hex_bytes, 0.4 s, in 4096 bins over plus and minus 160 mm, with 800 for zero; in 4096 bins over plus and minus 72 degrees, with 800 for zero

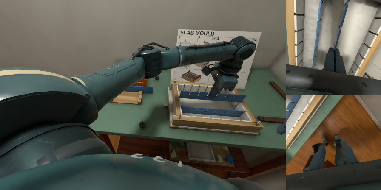R 368 274 131, 0 100 -1, 77 0 -64, 41. L 311 383 375, 0 100 0, 10 0 99, 2. Base. Head 40 46. Camera 484, 0 72 70, 100 0 0

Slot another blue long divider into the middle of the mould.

800800800800800800A1B8027FB868800800800FFF800800800800800
